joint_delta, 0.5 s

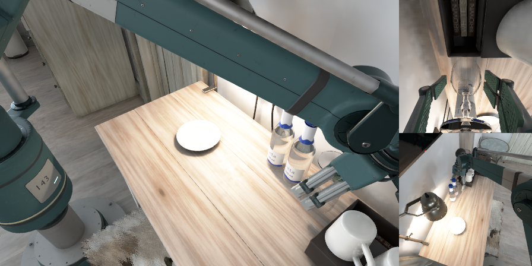R joints 4 52 115 14 105 -137, 1021 6 844, -24 25 -94, -71 -70 0, 105. Torso joints 47. Camera 841 -397 1383, -19 69 -70, 97 22 -6

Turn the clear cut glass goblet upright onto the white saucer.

R500506512500500500500
